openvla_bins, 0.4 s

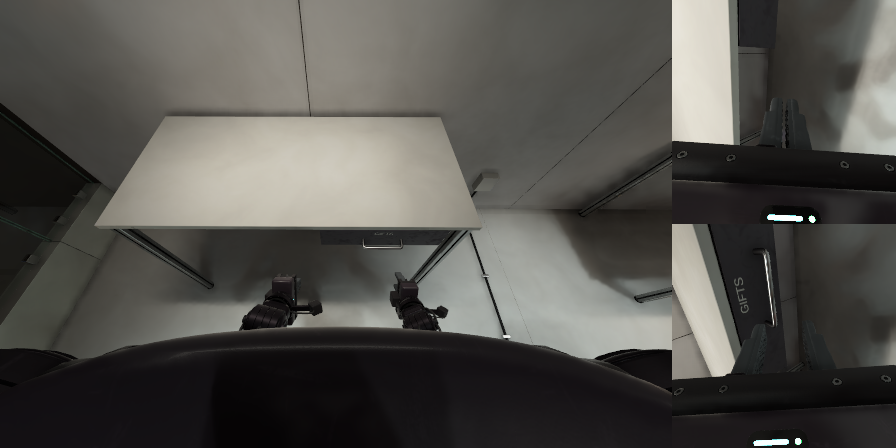R 207 191 772, 0 -32 95, 0 95 32, 36. L -112 169 657, 12 -13 98, 0 99 14, 3. Base. Head 0 58. Camera 1641, 0 -53 -85

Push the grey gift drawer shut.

129 131 122 127 128 128 83 128 128 128 128 128 128 16 128 128 128 128 128
